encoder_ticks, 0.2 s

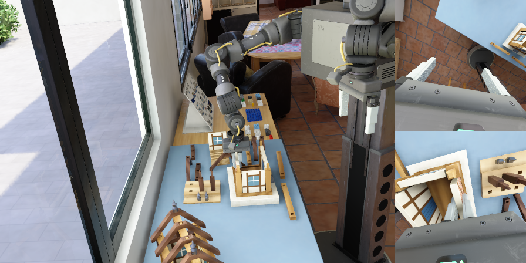R joints 77 19 -118 92 -58 -13 -81, 471 -170 143, 0 0 -100, 88 -47 0, 11. L joints 143 51 -132 116 -78 28 131, 442 400 540, 0 0 -100, -26 -97 0, 110. Torso joints 927. Base. Camera 1198 1054 978, -38 -82 -42, -89 45 -10
2925,2269,700,3091,1394,1900,1132,11,3670,2628,542,3363,1155,2370,3534,110,927,0,0,2048

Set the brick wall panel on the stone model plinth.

2924,2268,700,3088,1394,1901,1131,0,3670,2628,542,3363,1155,2370,3534,110,927,0,0,2048
